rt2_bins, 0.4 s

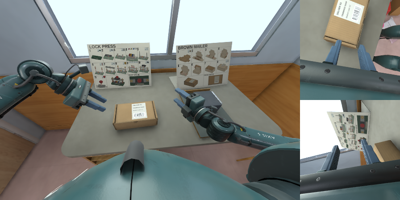R 432 -179 162, 93 35 -11, -10 -5 -99, 50. L 413 156 168, 6 -57 -82, -100 -10 0, 40. Base. Head -7 46. Camera 109 -10 485, 69 -8 -72, -12 -99 0

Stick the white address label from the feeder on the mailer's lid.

1 128 128 128 128 128 128 138 128 128 128 128 128 128 163 128 128 128 128 128
